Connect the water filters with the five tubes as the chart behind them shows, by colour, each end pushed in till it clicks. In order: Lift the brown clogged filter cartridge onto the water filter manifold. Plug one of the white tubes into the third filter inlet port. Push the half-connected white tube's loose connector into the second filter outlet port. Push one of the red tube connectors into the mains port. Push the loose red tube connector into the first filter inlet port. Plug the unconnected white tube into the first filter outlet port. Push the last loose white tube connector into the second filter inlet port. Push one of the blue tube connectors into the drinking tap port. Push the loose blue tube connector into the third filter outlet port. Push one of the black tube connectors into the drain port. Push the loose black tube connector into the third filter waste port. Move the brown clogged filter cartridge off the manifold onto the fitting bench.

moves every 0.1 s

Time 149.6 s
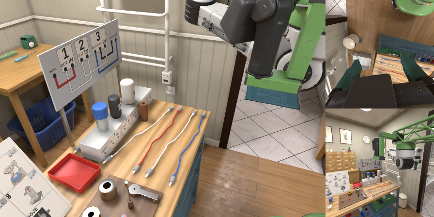C535 R608588478494600505501505400094e531537457

hold
hold
R498500502500499499500
R495500506500497496500
R492500511501494494500e486503488
R488500516501492492500e482505484
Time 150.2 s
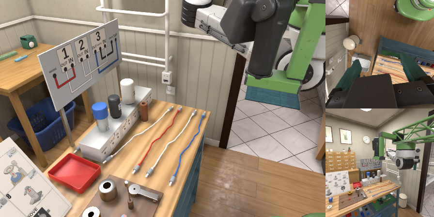C535 R606588481500600506507506400094e528538454

R483500520502490490500e477507478
R477500524503487487500e473510472
R471498527505485486500e472509467
R464496531506483485500e470512462
R455495533508482485500e470514457
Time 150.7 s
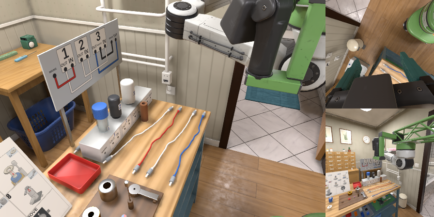C535 R591588495522596516534507406094e514543440

R446493533510481485500e471514452
R437491531512479486500e473515448
R429490528513478487500e476515445
R421489522515478488500e481516444
R416488516515478490500e484516442
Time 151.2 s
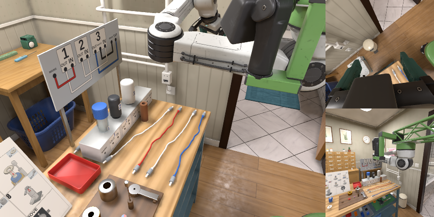C535 R555583510532582547569514429094e501551413

R412487508515478492500e489514444
R412487500515478494500e493513445
R414488493515479495500e496514447
R419489487514480497500e499512453
R427490483512482498500e502511458
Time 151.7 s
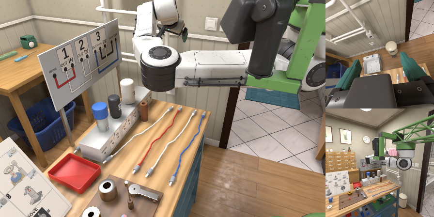C535 R510577507516564575591520464094e498558385

R437491481510485499500e503508466
R448493482508487500500
R461495484506490500500
R475497488504493500500e502503487
R487498494
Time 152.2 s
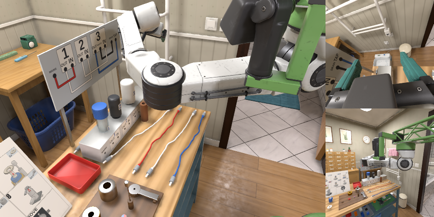C535 R488574500501554584596522484094e499562371

hold
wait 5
R501499500
hold
hold
hold
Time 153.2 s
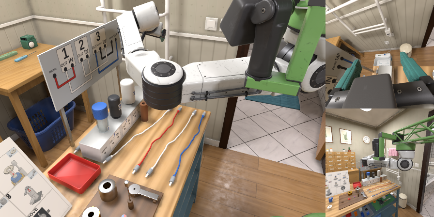C535 R488574500501554584596522484094e499562371

R501500500e500508502
Re500521507
Re501533511
Re502537516
Re504538518
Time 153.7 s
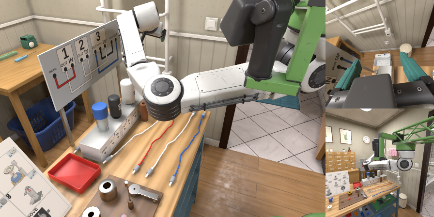C535 R488574500501554584596522484094e500573375

Re505536521
Re507535522
Re508533524
Re509530525
Re511530526
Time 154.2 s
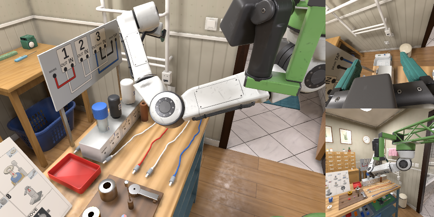C535 R488574500501554584596522484094e504592386

Re512527528
Re512524528
Re513521528
Re514519529
Re514516530
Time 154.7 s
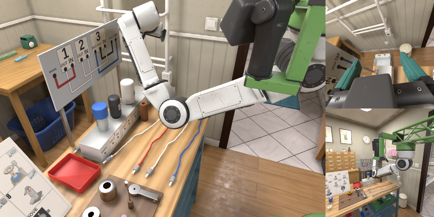C535 R488574500501554584596522484094e511604401

Re515515529
R500499500e515513529
Re515511529
Re514508527
hold
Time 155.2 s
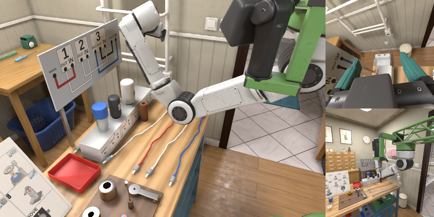C535 R488574500501554584596522484094e518610416

hold
hold
hold
hold
R500498501501499500500
R499494503502497500500e503501506
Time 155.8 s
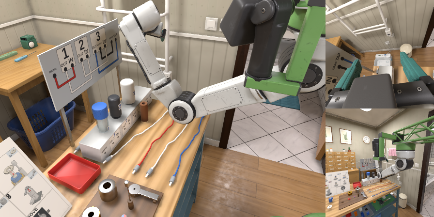C535 R488573500500554584596522485094e519611417

R497489505504495500500e505500510
R496484507506494499500e505500512
R494479508508491499500e506500513
R493473509510489498500e507500516
R491469508513487497500e510500519
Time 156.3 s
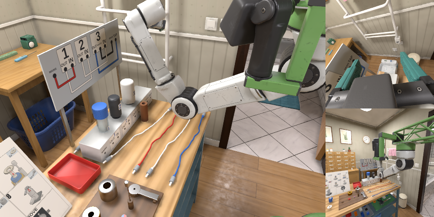C535 R485562504488542590598521503094e522611423

R488466507515485496500e512501521
R486464504517484495500e515501523
R485463500519482493500e517501525
R482464495520481491500e520502526
R480466489521480490500e523502527
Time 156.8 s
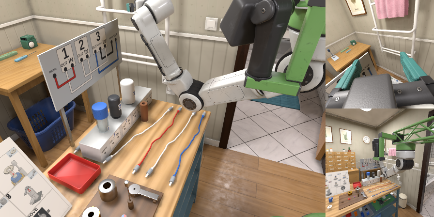C535 R477544504463515592593501537094e530611436

R477470483523479489500e526502528
R476478478523478487500e529503527
R474486472522477487500e531502527
R473495466518477488500e532500527
R471507463511477490500e531496527
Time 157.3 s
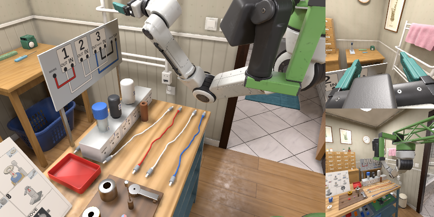C535 R463537490431496572568464564094e544611450

R471518461502477492500e530491527
R473531462493479493500e530487528
R478544466487481491500e532484528
R485558472484485487500e533484526
R495570481483490484500e535486522
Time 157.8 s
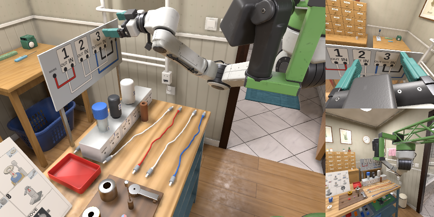C535 R452558473413519545538468587094e561605463

R505580491482495482500e537490518
R515585501482499481500e539492515
R524586506483502481500e538494512
R530583507484504481500e537496509
R534577506484505482500e534496507
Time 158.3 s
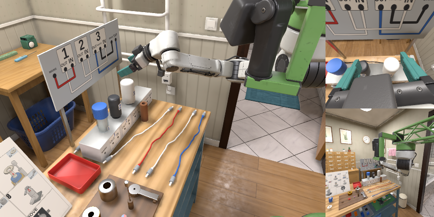C535 R462602474426558534532485594094e580602470

R537570505485506484500e531496505
R537563504487506485500e528497503
R535554502488506487500e524497502
R532545501490506489500e520497501
R528535500492505491500e517497501
